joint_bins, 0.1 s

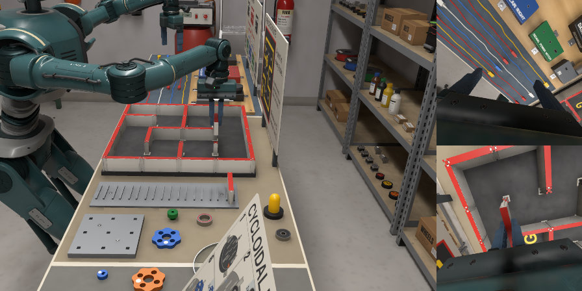R joints 88 21 -82 70 -97 100 -42, 559 -129 951, 0 -8 -100, -100 0 0, 11. L joints 100 81 -81 103 -84 109 -122, 386 438 1037, 0 0 -100, 57 -82 0, 110. Torso joints 357. Base. Camera 532 -1289 1448, 3 89 -45, 100 -2 3

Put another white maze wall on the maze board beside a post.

127 128 128 128 128 127 129 0 128 128 128 128 128 128 128 255 128 128 128 128
